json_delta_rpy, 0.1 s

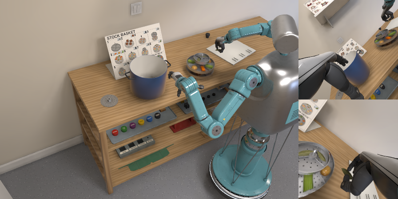R 545 -19 1000, 2 -1 -100, 97 -22 3, 6, tips 17 31 106, 18 60 108, 6 43 69. L 292 520 1092, 34 -6 -94, -93 16 -34, 96, tips 15 12 123, 21 -106 124, 4 -106 125. Base. Camera -630 1244 2128, 61 -37 -70, -49 -87 3

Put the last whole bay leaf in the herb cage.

{"right": {"position": {"x": -1.6, "y": 26.2, "z": 6.1}, "rotation": {"roll": 0.0, "pitch": 0.1, "yaw": -1.8}, "grip": 0.04}}
